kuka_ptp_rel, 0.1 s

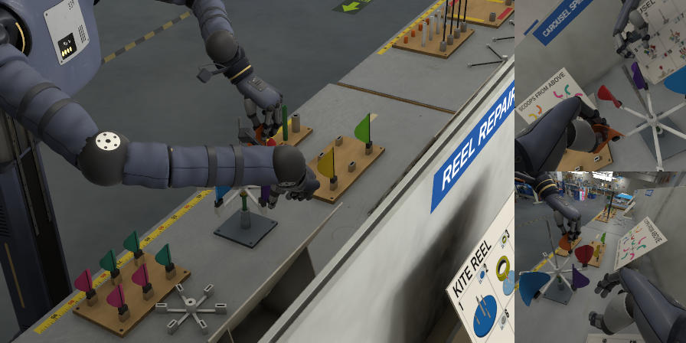R joints 66 20 -78 53 114 -67 -43, 574 -45 209, -40 15 -90, 34 94 0, 33, tips 15 23 124, 24 70 125, 6 70 125, -10 40 66, -21 39 59. L joints 39 57 -65 125 26 -63 57, 467 183 212, 5 -3 -100, -97 23 -5, 0, tips 15 -40 124, 24 -50 125, 6 -51 126, -10 -43 56, -22 -42 51. Torso joints 785. Base. Camera 983 -1290 1139, -29 78 -55, 95 31 -5

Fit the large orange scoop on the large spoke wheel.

R: GRIP(33.1)
L: PTP_REL {A1 -0.37, A2 -0.20, A3 -0.13, A4 -0.58, A5 -0.46, A6 0.53, A7 -0.01}
